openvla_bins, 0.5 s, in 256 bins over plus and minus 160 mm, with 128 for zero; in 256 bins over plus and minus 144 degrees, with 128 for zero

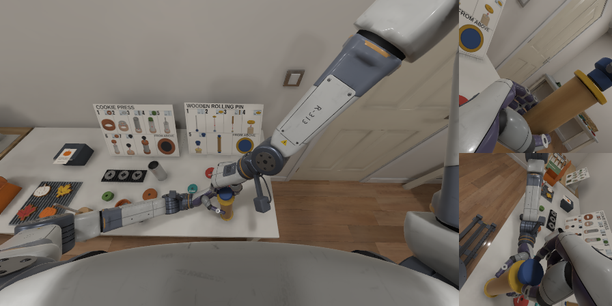R -13 124 485, 1 60 80, -99 -8 7, 25, tips 15 20 124, 15 73 125, 6 45 62, -10 42 56, -22 42 51. L -12 202 601, 86 43 -26, -50 71 -49, 41, tips 15 -16 125, 20 -71 126, 5 -71 125, -12 -72 121, -28 -68 109. Base. Head 0 54. Camera 768, 0 -58 -81

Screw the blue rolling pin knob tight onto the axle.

127 128 128 128 137 140 26 128 128 128 128 128 128 128 128 128 128 128 128 128 128 128 128 128 128 128 128 128 69 128 128 128 128 128 128 128 128 128 128 128 128 128 128 128 128 128 128 128 128
